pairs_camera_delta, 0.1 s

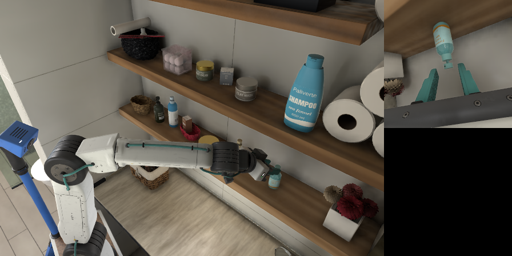R 259 127 886, 76 20 62, -45 -52 72, 37. Camera 1137, -2 -81 -59

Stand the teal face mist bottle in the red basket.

position x=+16 y=+6 z=+14 rotation rx=+0.3 ry=+0.8 rz=-0.2 grip=-4
